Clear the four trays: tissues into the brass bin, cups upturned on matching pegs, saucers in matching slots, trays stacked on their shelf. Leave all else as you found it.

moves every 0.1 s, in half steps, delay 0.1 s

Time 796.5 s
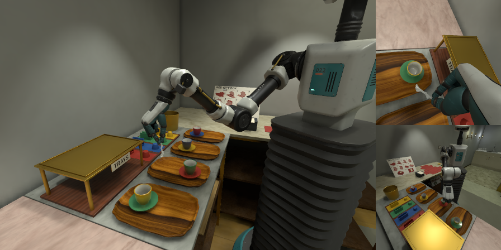C519 R478567393521598502411519458000t514540624i517551625m506545564r490543558l479542552e557554425

hold
R492496529
R492496529
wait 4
R494496529
hold
R493498527
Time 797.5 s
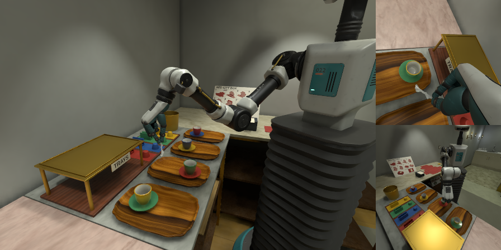C519 R478567393521598502411520459000t514540624i517551625m506545564r490543558l479542552e557554425

hold
hold
R494498529502504502500
R494498531504506501500
R494498533
hold
hold
R494498533
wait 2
R494498531
hold
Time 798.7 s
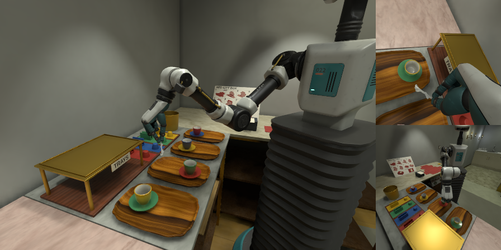C519 R478566395521598502410520460000t514540624i517551625m506545564r490543558l479542552e556554426

hold
hold
R494498529
R494498529502504502500
hold
R494498529
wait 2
R493498527
R493498527502504502500
hold
R494498529
hold
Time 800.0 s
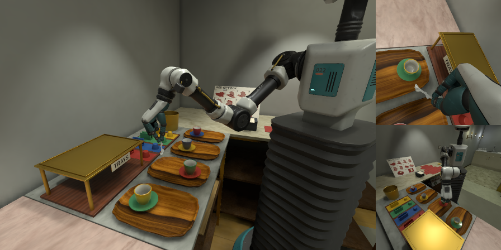C519 R478566395521598502410520461000t514540624i517551625m506545564r490543558l479542552e556554427

R493498527
hold
R493498527
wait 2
R495498525502504502500
hold
R495498525
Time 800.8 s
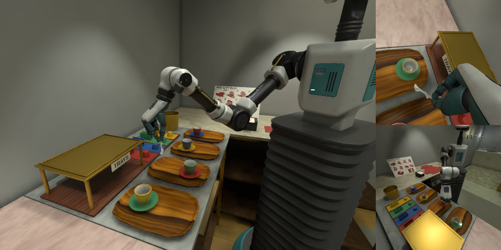C519 R477566396521598502410520462000t514540624i517551625m506545564r490543558l479542552e556554427

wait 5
R495498523
hold
hold
hold
R497498523
hold
R497498523502504502500
hold
hold
R497498523
hold
hold
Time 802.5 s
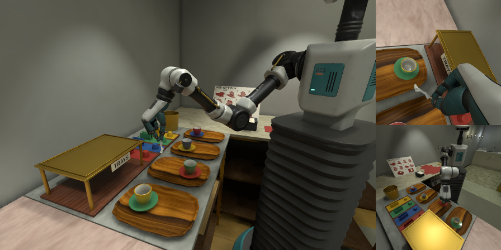C519 R477566398521598502409520463000t514540624i517550625m506545564r490543558l479542552e556554428

hold
R495498527502504502500
R496498531502506500500
R496498531
R494498531
hold
R494498531
R494498531
hold
R494498531
hold
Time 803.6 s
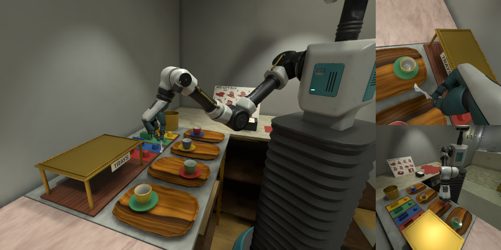C519 R477566398521598501409521464000t514540624i517550625m506545564r490543558l479542552e556554429

hold
R494498531504504501500
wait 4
R494496529
hold
R494496529502504502500
hold
hold
R493496527
hold
R493496527502504504500
hold
R493496527
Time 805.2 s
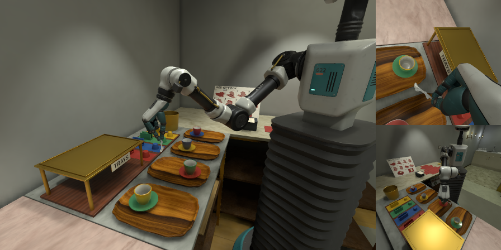C519 R477566399522598502409521465000t514540624i517550625m506545564r490543558l479542552e555554429

hold
R495496525502504502500
R495496525
hold
hold
R495498523
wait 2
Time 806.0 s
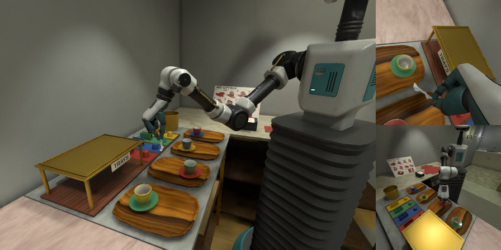C519 R477566401522598502408521466000t514540624i517550625m506545564r490543558l479542552e555554430

hold
R497498521
hold
R497498521500502502500
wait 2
R499498520
hold
R499498520
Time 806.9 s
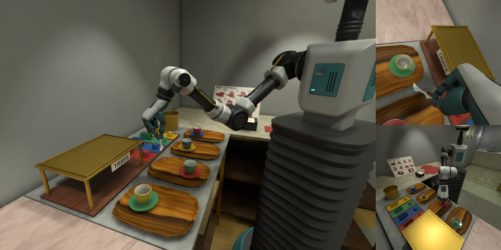C519 R476566401521598502408521467000t514540624i517550625m506545564r490543558l479542552e555555430

hold
R499498520502504500500
hold
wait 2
R498498518
hold
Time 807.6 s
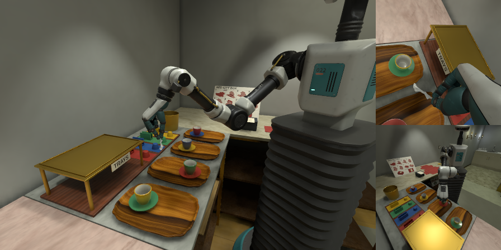C519 R476566402522598502408521468000t514540624i517550625m506545564r490543558l479542552e555555431

hold
hold
hold
R497498523502504502500
R496498531502506502500
hold
R496498533
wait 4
R496498533
hold
R496498533502506502500
hold
hold
